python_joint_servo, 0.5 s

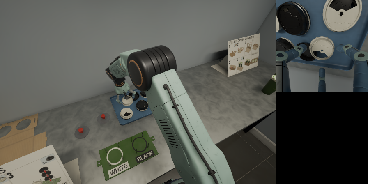R joints -6 41 81 -18 48 -42, 596 12 64, 10 -20 -97, 51 85 -12, 83, tips 0 -51 147, 42 25 147, -42 25 147. Torso joints 282. Base. Camera 45 176 685, 64 -30 -71, -42 -91 0
arm.servo_j([-0.107, 0.718, 1.406, -0.312, 0.831, -0.731])
arm.gripper.move(0.083)
arm.move_thumb(0.000, -0.051, 0.147)
arm.move_index(0.042, 0.025, 0.147)
arm.move_middle(-0.042, 0.025, 0.147)
torso.move(0.282)
base.move(0.000, 0.000, 0.000)

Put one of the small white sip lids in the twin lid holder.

arm.servo_j([-0.101, 0.780, 1.378, -0.333, 0.820, -0.720])
arm.gripper.move(0.065)
arm.move_thumb(0.000, -0.042, 0.146)
arm.move_index(0.035, 0.020, 0.146)
arm.move_middle(-0.034, 0.020, 0.146)
